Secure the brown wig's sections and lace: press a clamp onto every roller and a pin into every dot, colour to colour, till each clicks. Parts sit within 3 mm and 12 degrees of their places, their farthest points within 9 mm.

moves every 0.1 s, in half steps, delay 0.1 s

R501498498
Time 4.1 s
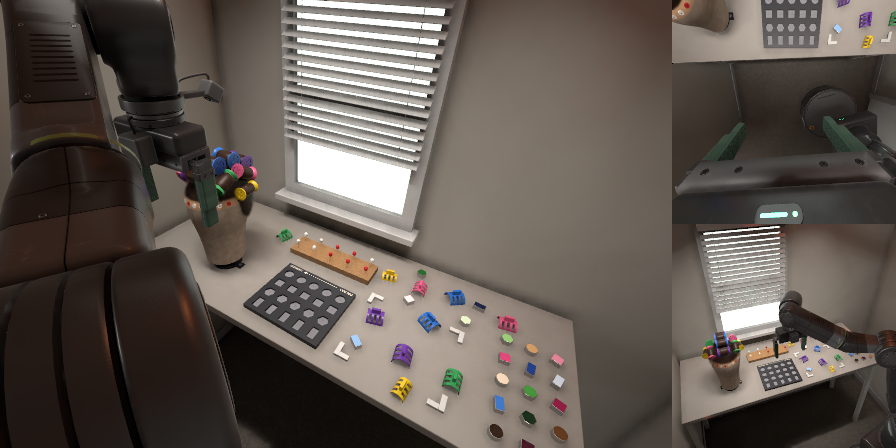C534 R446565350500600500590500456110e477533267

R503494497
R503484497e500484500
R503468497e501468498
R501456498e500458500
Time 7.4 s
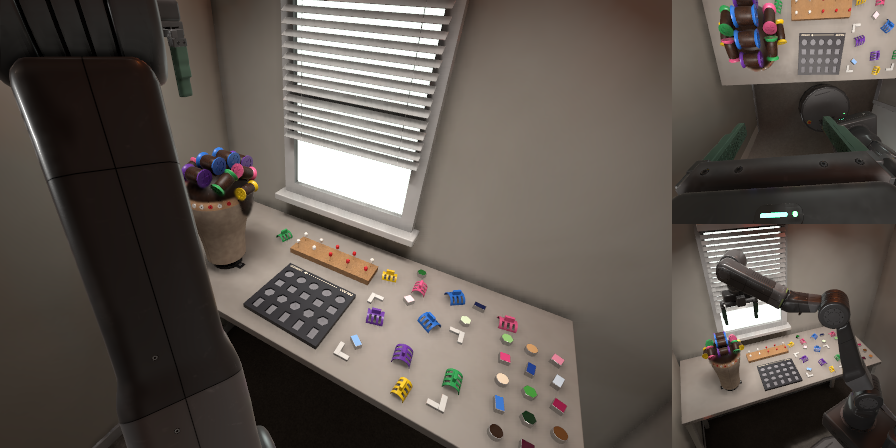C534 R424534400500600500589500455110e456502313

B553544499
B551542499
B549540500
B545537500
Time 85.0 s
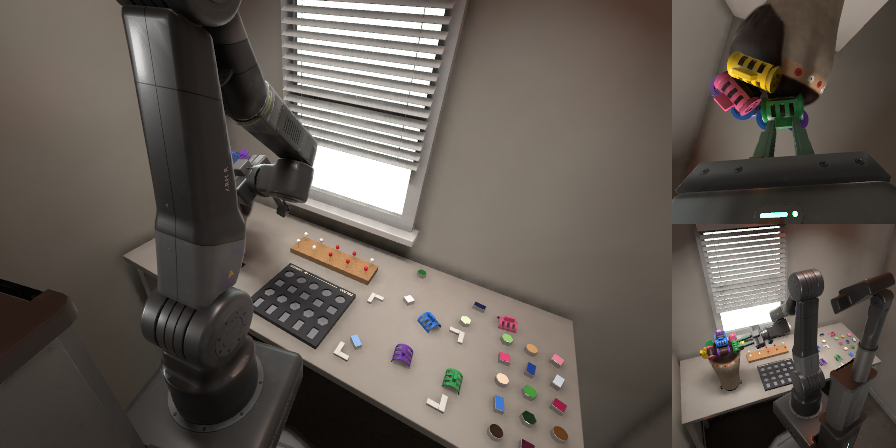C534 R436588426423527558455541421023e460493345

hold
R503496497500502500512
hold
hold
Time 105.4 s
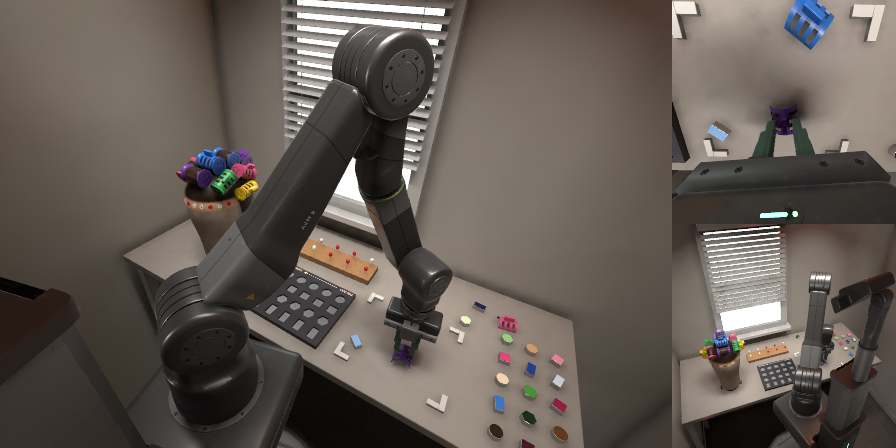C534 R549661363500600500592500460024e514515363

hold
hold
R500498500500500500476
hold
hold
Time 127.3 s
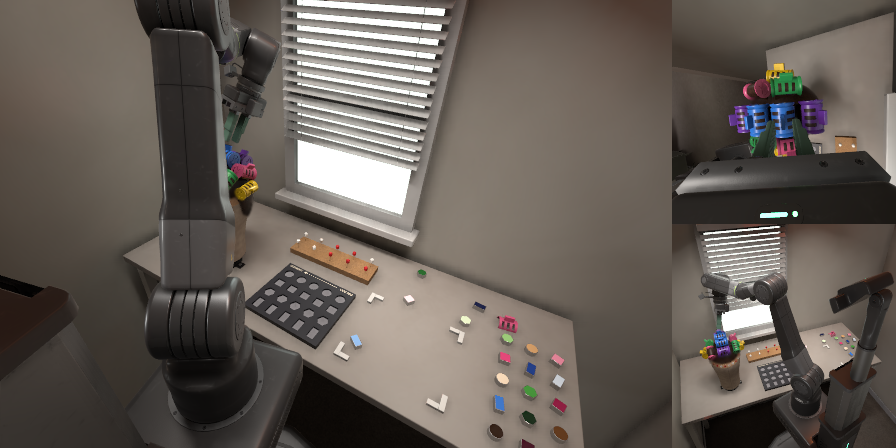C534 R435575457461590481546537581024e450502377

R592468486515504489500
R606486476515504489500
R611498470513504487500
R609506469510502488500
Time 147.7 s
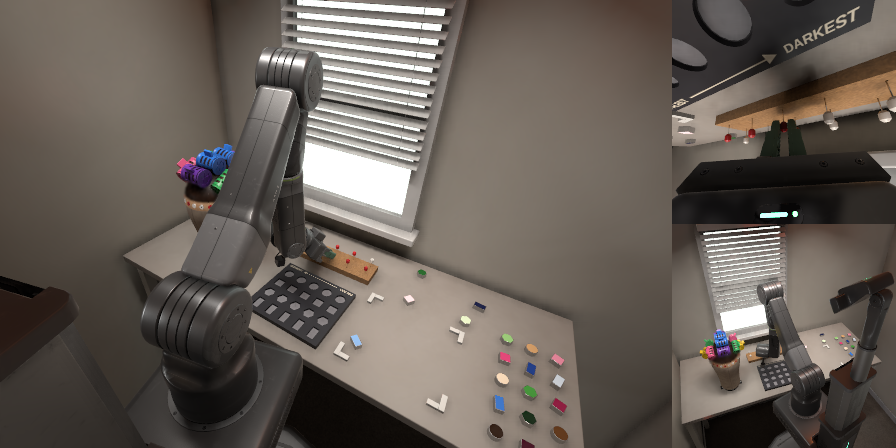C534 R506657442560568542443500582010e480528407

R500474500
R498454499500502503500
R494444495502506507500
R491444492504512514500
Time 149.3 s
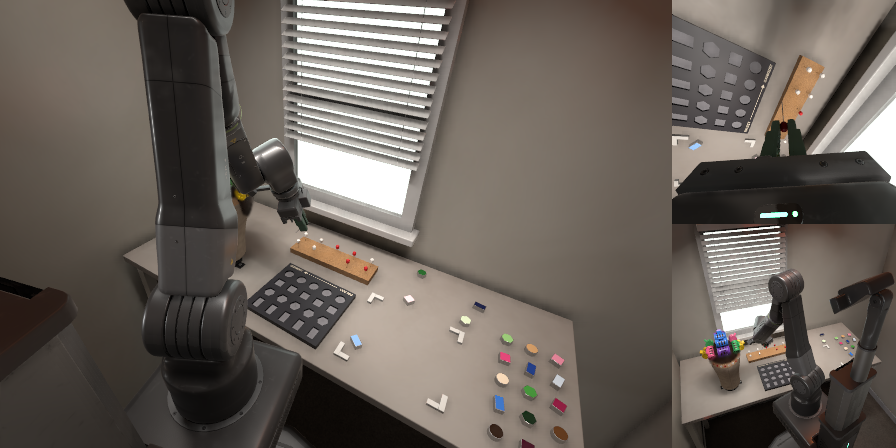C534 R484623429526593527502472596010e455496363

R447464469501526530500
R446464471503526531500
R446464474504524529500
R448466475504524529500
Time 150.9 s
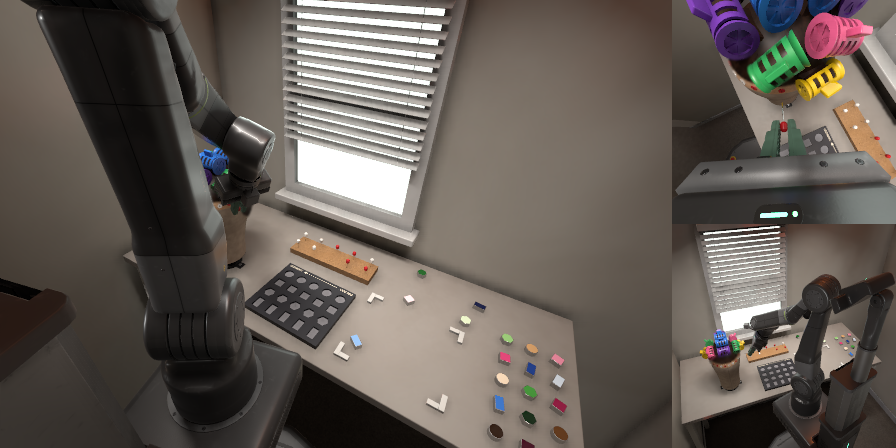C534 R445606417470587540578499562010e454491325

hold
hold
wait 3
R499500502
R499502502502500501500
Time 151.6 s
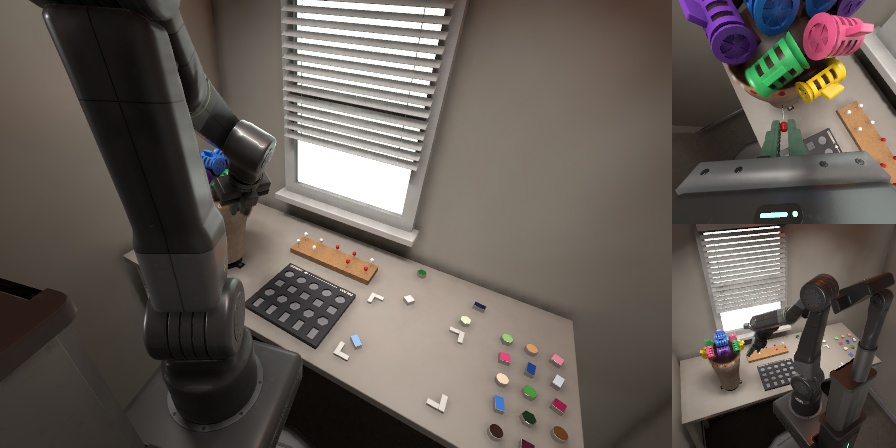C534 R445607418468586541579500561010e454491327

hold
hold
hold
R496500505495500496500
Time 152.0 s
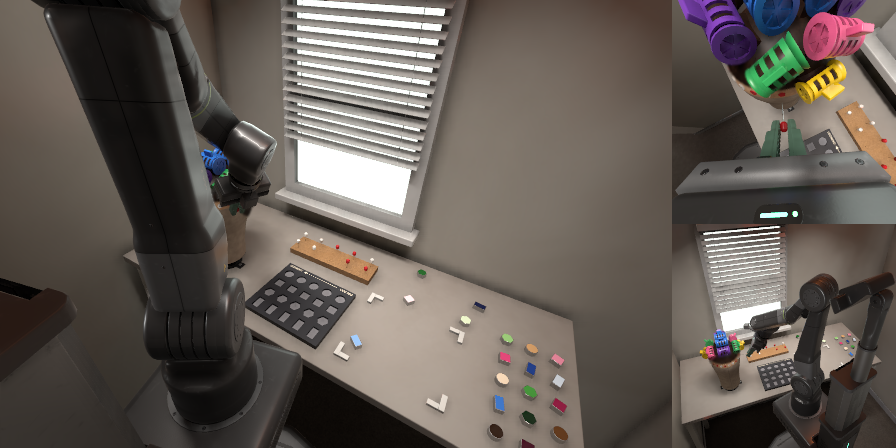C534 R444607418468585541579500561010e454491328

R491500511492500494500
R487502515495500493500
R486504517498502496500
R486504517
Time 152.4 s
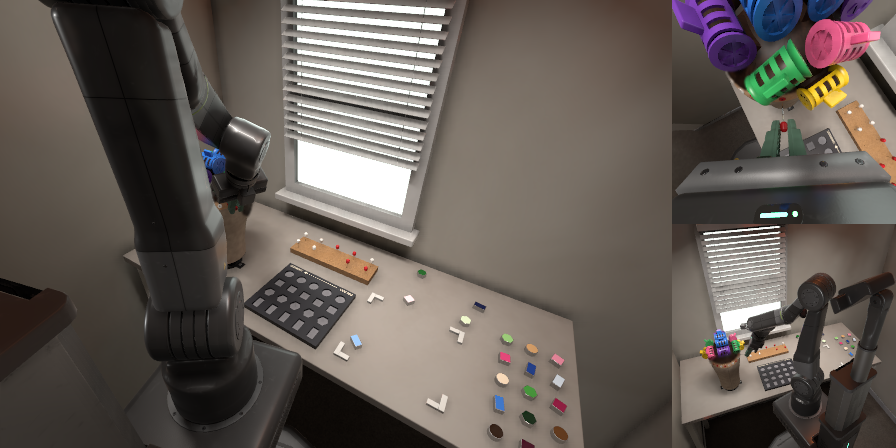C534 R443607420471588538579500561010e454491330

R486504517
R486504517
R487502515
R490502512
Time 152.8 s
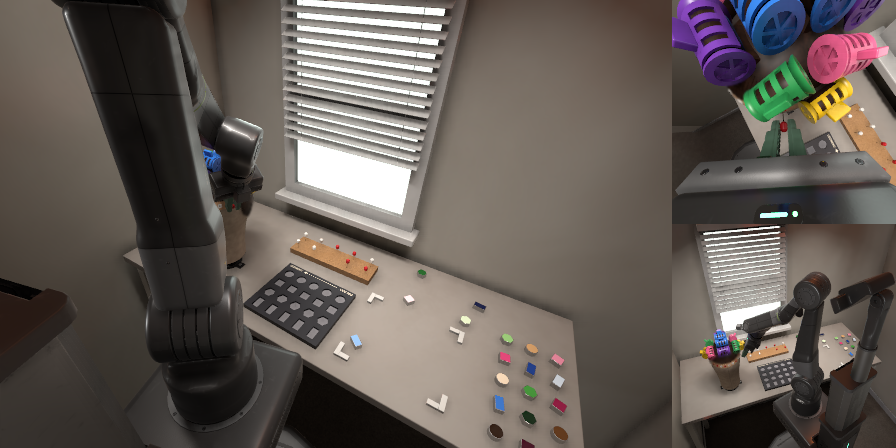C534 R440608423472588538580499560010e453491334

hold
hold
R497500503500500500500
R501498498500500500510
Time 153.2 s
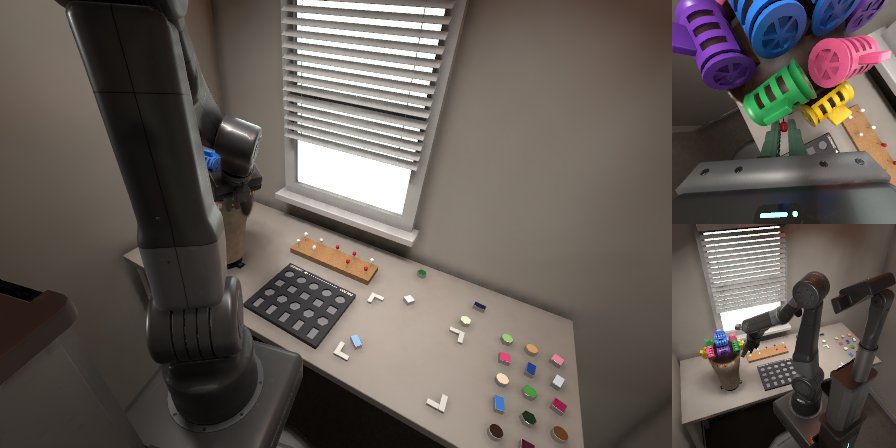C534 R440608424473589537580499560010e453491335

R501498498500500500504
hold
hold
hold
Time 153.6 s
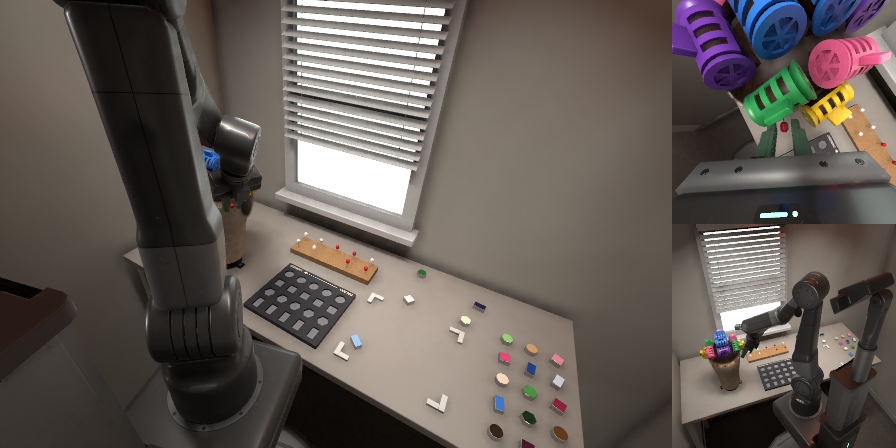C534 R440608424473589537580499560020e453491335

hold
R503498497500500500514
R510488488
R519478477501498498500
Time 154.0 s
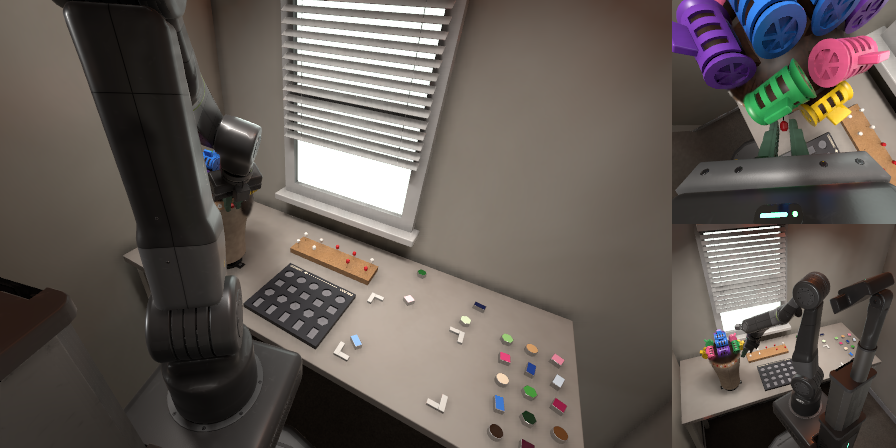C534 R440608423473589537580499560014e453491334

R520468475501492490500
R520466483498482480500
R519472493498476475500
R521482499498474475500
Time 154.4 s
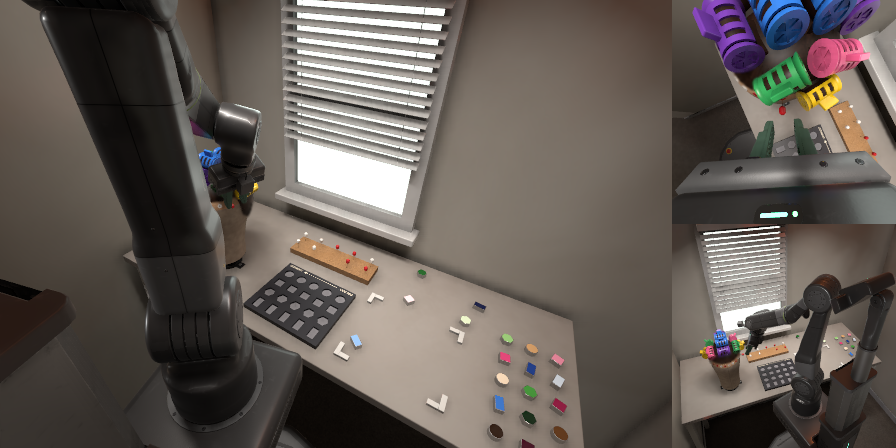C534 R445601419478591535573492567028e455491325

R524488502497472472500
R529494506497472472500
R534500510497472472500
R539504512497472472500
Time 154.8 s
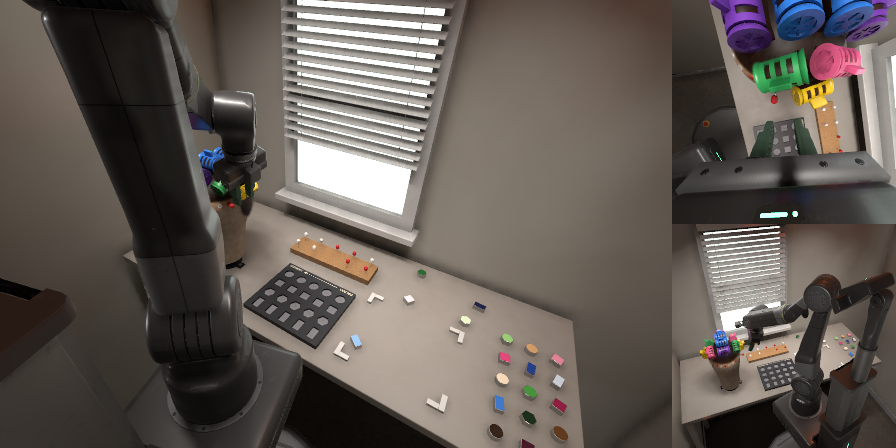C534 R450599420491595530555480581028e455491325

R544508513499474473500
R548512514499474473500
R554518516499472470500
R557522519499472470500
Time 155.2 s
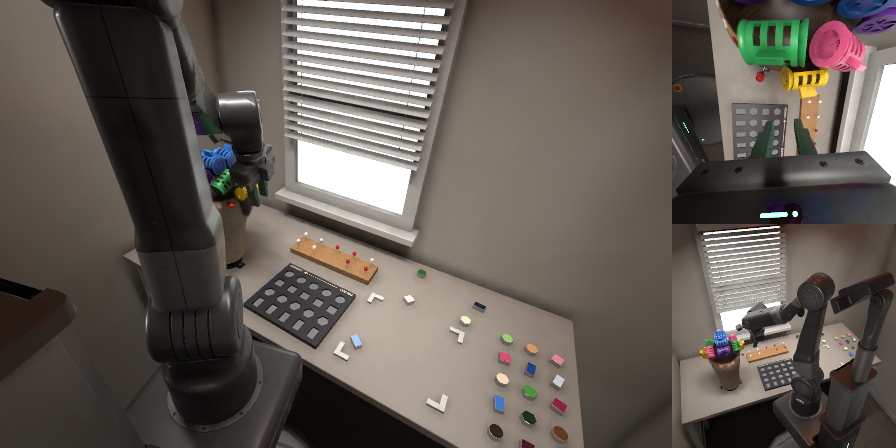C534 R460601422505596528532472591028e454491330

R560526521499474473500
R562530523499474473500
R563536524499472470500
R565540528499472470500
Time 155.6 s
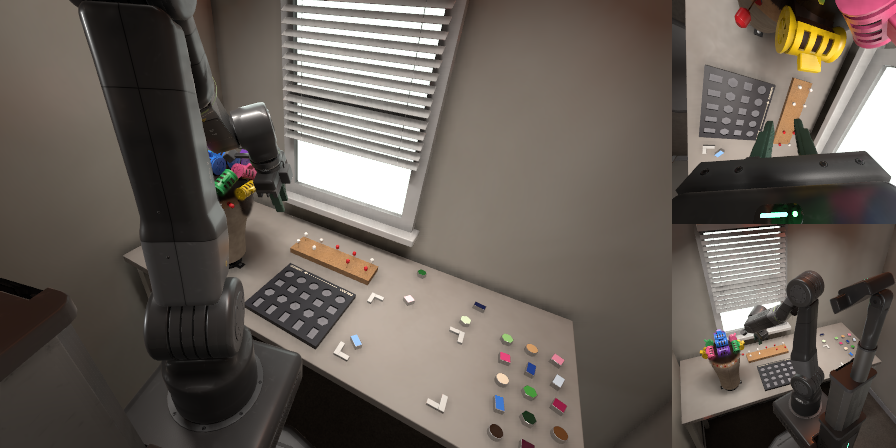C534 R473607427519594529507470595028e453492340

R565542531499474470500
R564546533500474472500
R557548535500474472500
R551548535499474473500
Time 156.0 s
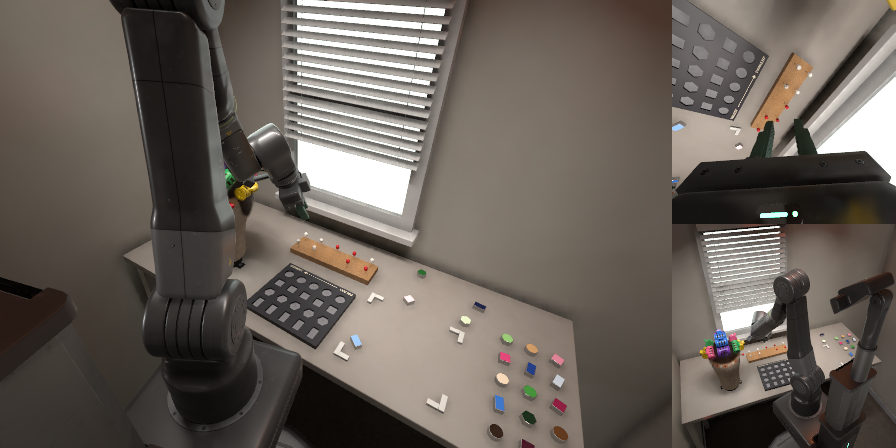C534 R487617434532589532481473594028e454494356

R544548534499476476500
R539546535501478477500
R532548537501478477500
R528554541499474476500
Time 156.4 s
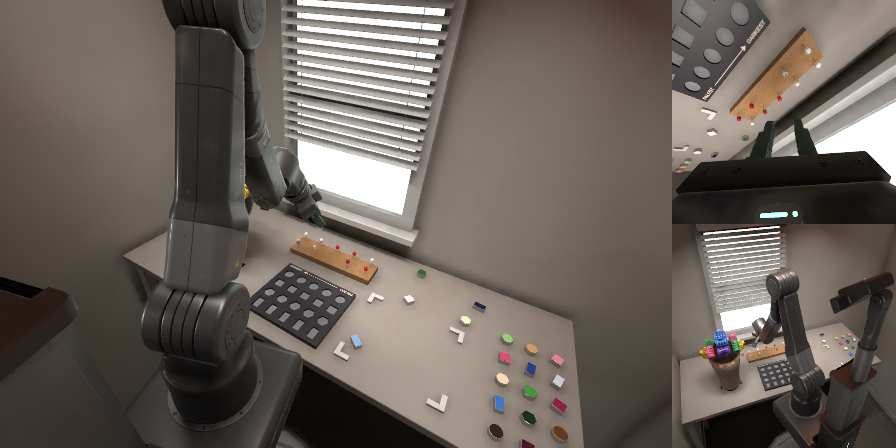C534 R496627442542583538460480589028e462500373

R521558546499472473500
R512560551499472473500
R500556550501474474500
R493552543501476477500
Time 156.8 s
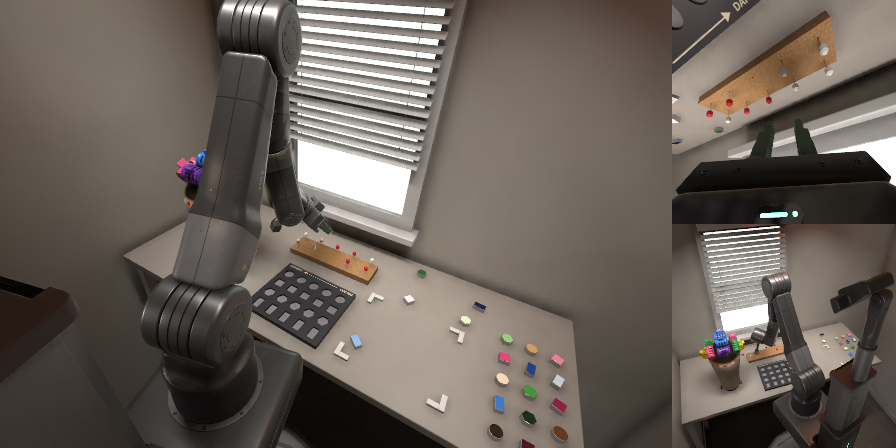C534 R500640452549574545440491580028e471511390

R489544535500480482500
R488534524500488487500
R491522514501492493500
hold
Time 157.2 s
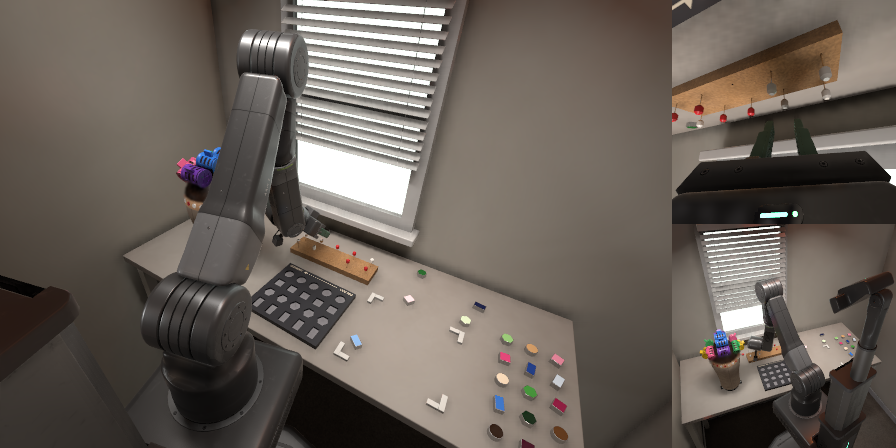C534 R498649459552568551430499572028e474521403

hold
R498498499
hold
R498506499
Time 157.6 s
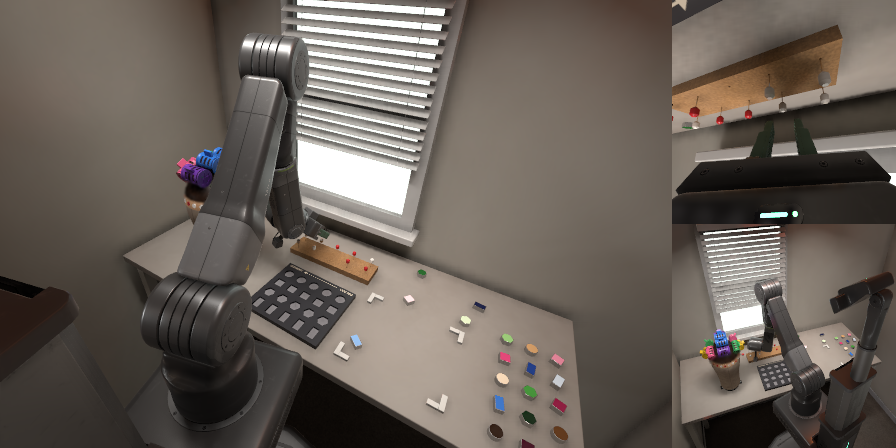C534 R498650459552568552429500571028e474523404

R500520500500502500500
R500532500
R500532500
R500526497
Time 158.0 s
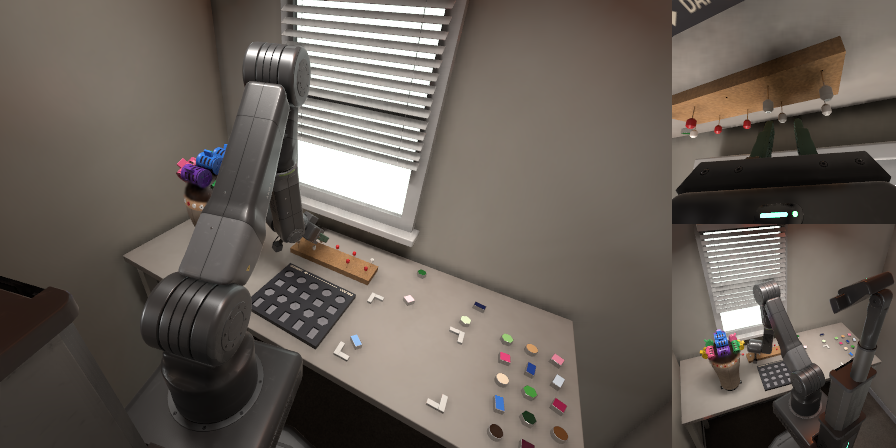C534 R498655460552568551430500571028e474526407

hold
hold
R501498498500500500472
hold
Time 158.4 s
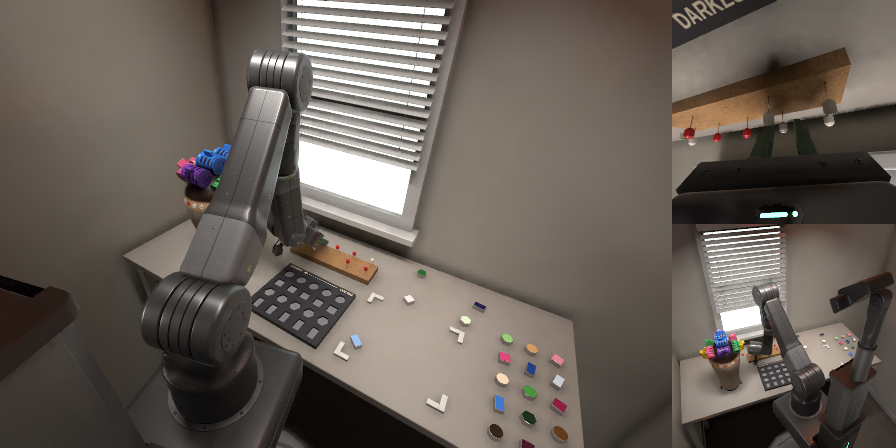C534 R498658460552568551430500571028e475529410

hold
R498498499
hold
hold
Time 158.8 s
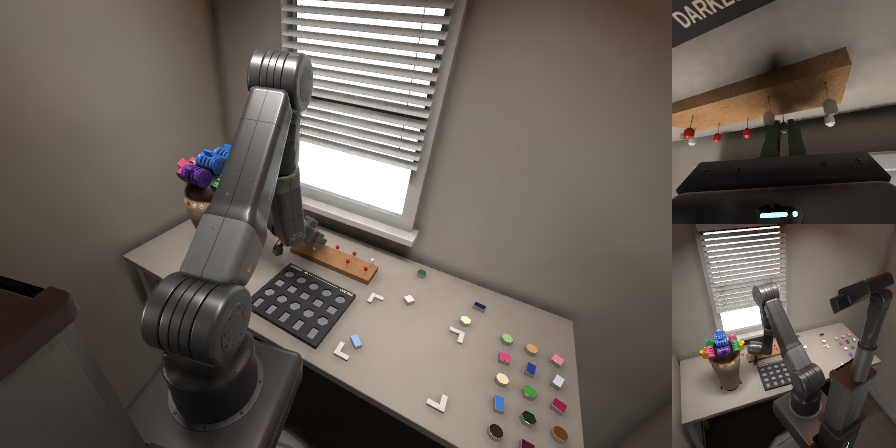C534 R498658460552568551430500571010e476529410

hold
R500482497
R500462497
R508444494499504504500
R516436487501510508500
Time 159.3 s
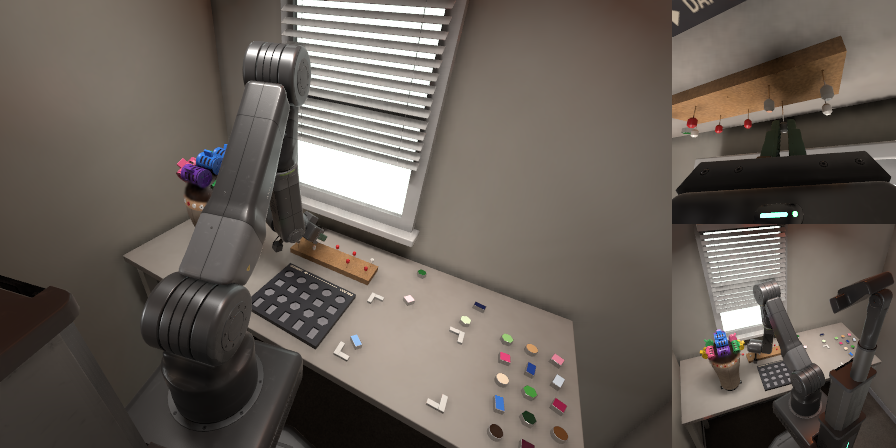C534 R498653459552568551430500572010e475526407

R516430474504518517500
R511428462505524522500
R501426452505526525500
R489428447504528527500
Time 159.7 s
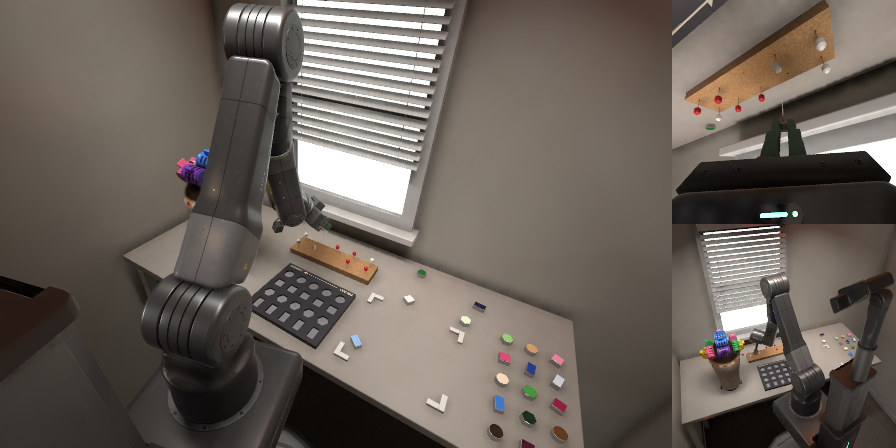C534 R501638453549574546442489581010e472513393

R479430446505528525500
R472432446505526525500
R468436445504526524500
R462440445504528524500
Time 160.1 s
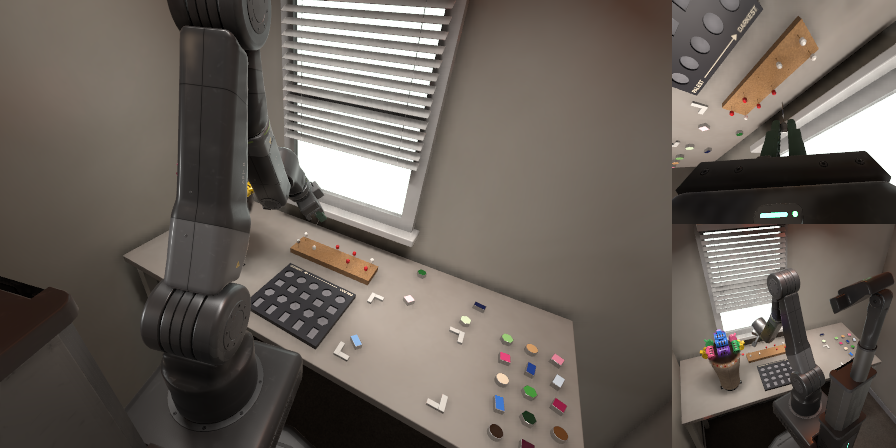C534 R496622442542581540462476589010e463500373

R457446446504528527500
R453450448504528527500
R449454449504528527500
R446458452503528528500
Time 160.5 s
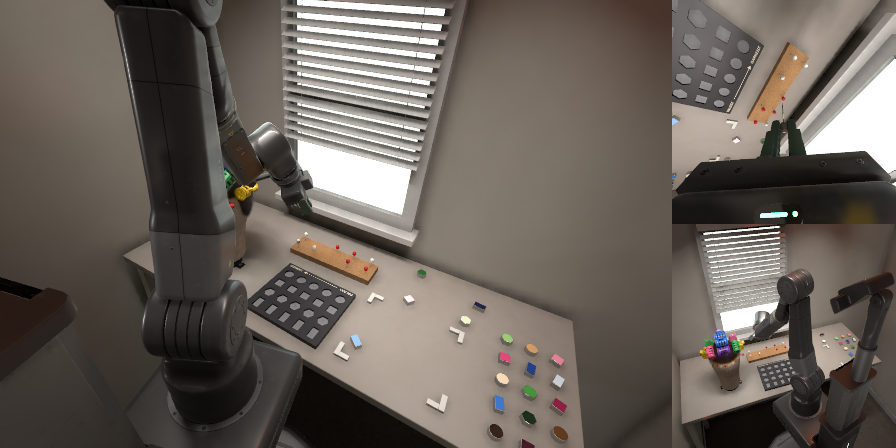C534 R487611431534587536486467593010e455493352

R446462455503528528500
R445466460503528528500
R445470462504528527500
R447476466504528527500
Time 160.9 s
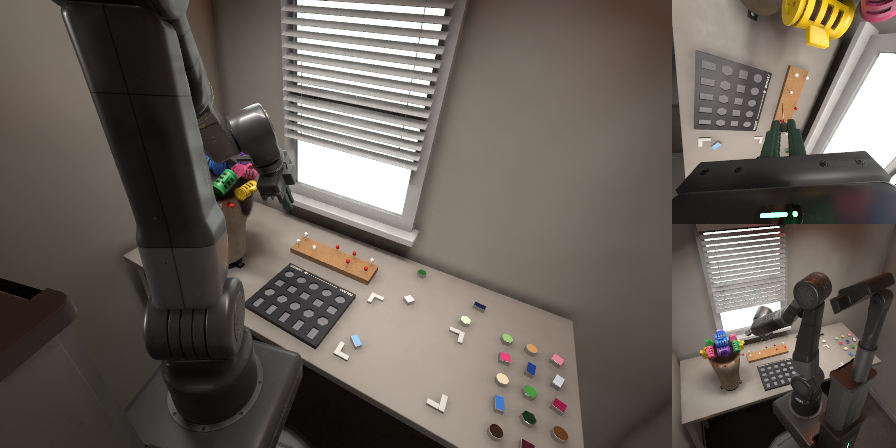C534 R475603422522592534513463592010e454491334

R447480469503528528500
R446484474503528528500
R448488478504528527500
R451494480504528527500
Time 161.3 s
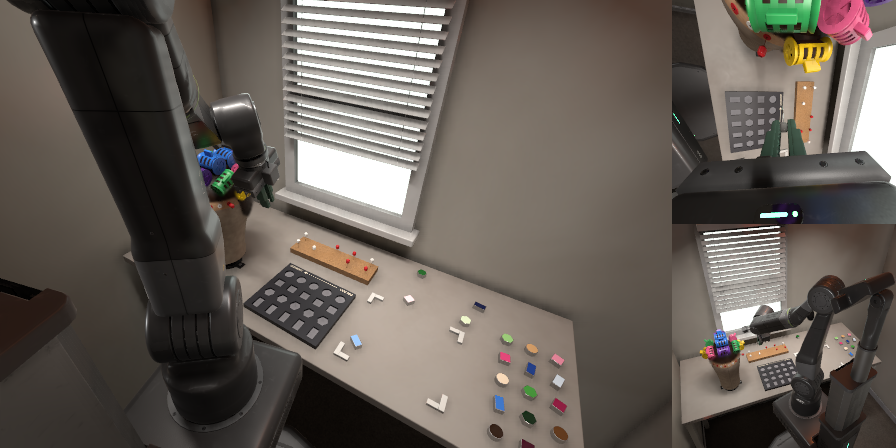C534 R463598416511594533539465585010e456492321

R452498483504528527500
R453500484505528528500
R455504488505526528500
R458508491505526528500
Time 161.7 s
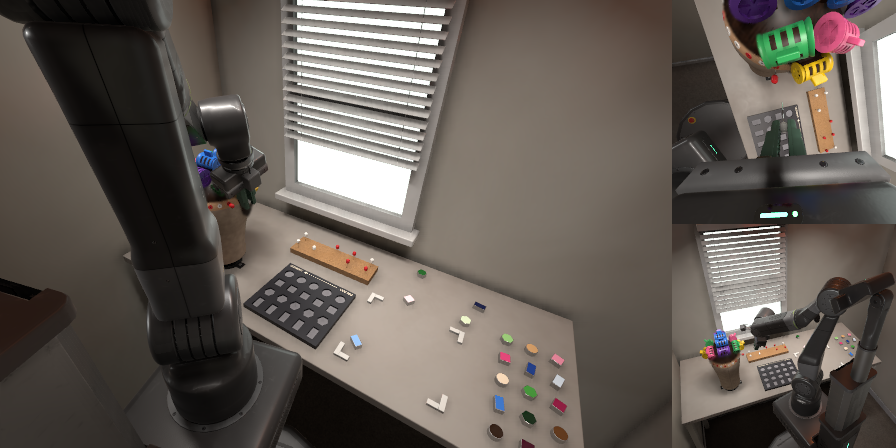C534 R453598412499593536562472573010e458492315

R460512495504526527500
R463514498504526527500
R466514500505528528500
R467516502505528528500
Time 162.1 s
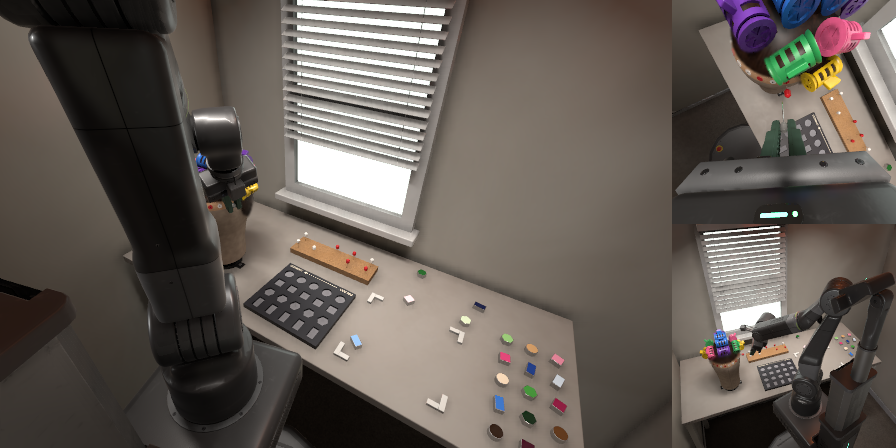C534 R444601411488591541580484558010e460493314

R469520503505524525500
R471524507503520521500
R478522508503516515500
R488514505502512510500
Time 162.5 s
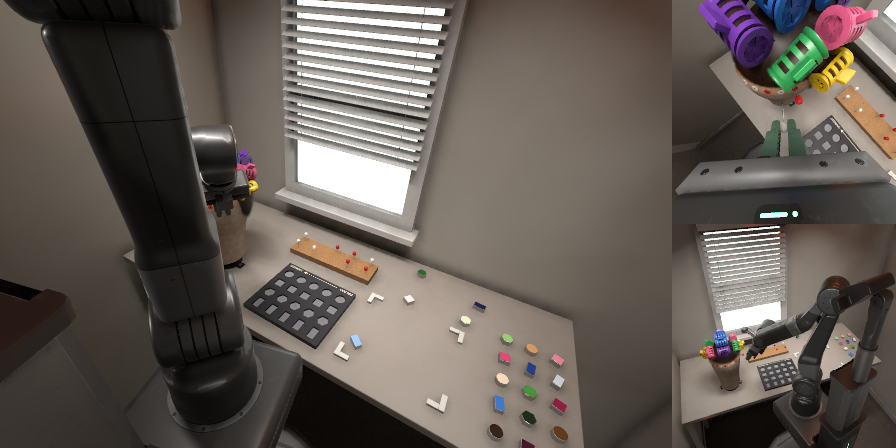C534 R438605412481586547590497543010e459492317

R495506503502506507500
hold
hold
hold
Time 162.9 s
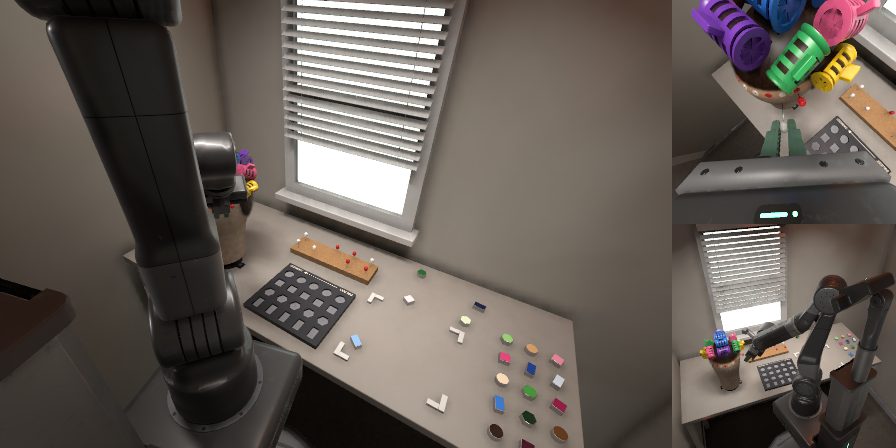C534 R437607413479585548592501539010e459492319

R499502507495500496500
R496502515491500495500
R492504519493500496500
R492504522
R492504522
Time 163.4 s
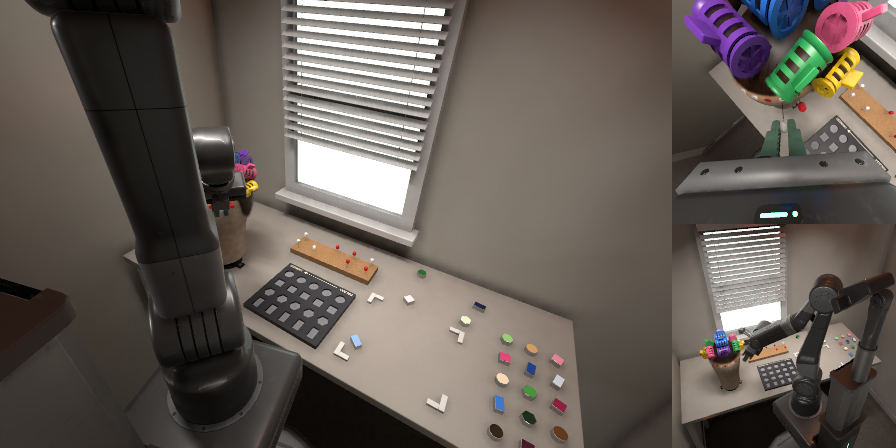C534 R436607415481587545592500539010e457492324

R491504521
R491504521
R492502519
R493502515
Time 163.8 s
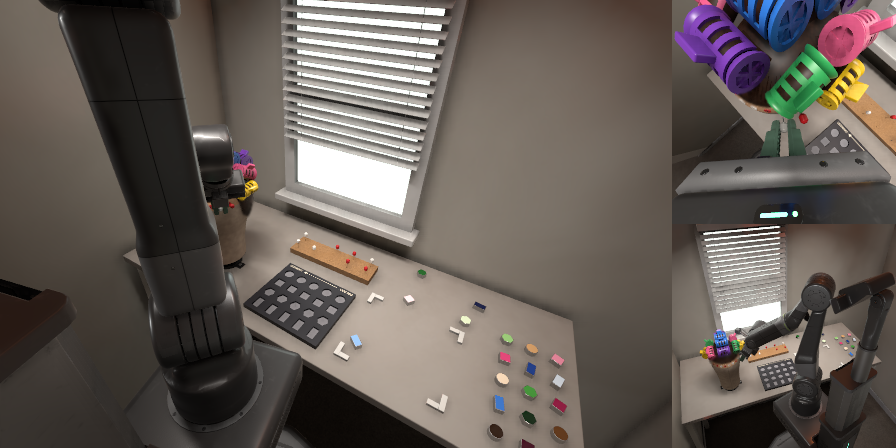C534 R434608419482588544592500539010e455491329

hold
hold
R499500504500500500500
R500500500500500500510
